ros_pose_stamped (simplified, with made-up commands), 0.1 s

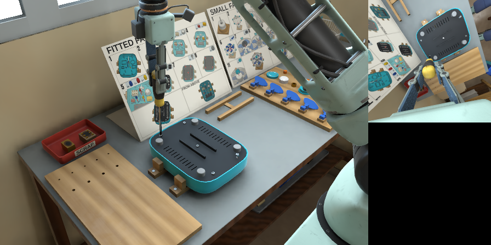R 584 -49 1018, 1 1 -100, -96 29 0, 31. Base. Camera -25 461 1469, 57 -57 -59, -71 -70 -1
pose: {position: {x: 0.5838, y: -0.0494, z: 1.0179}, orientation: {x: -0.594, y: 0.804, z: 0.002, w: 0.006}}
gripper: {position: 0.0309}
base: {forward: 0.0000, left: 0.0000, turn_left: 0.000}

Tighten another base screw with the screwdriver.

pose: {position: {x: 0.5832, y: -0.0501, z: 1.0139}, orientation: {x: -0.368, y: 0.930, z: -0.001, w: 0.000}}
gripper: {position: 0.0221}
base: {forward: -0.0001, left: 0.0001, turn_left: 0.000}
